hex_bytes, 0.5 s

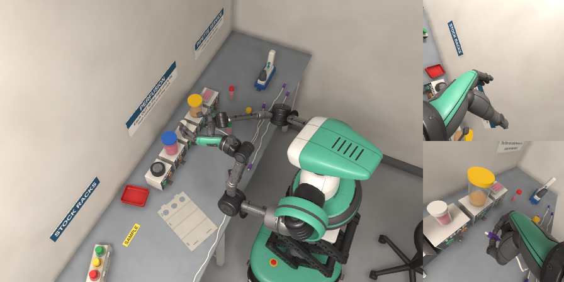R -42 1464 1044, -28 96 -7, 14 11 98, 3, tips 18 34 106, 18 58 108, 6 45 63, -10 43 56, -22 42 51. L -87 1036 786, -39 -18 90, 90 -28 34, 96, tips 15 12 123, 21 -106 124, 4 -106 125, -13 -107 122, -28 -104 102. Base. Camera 1594, -2 83 55, 100 3 0

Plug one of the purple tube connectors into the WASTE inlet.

7209DEA126BD7ACBA5FFF800800800800800800800800800800800800800800800800800800800800800000800800800800800800800800800800800800800800800800800800
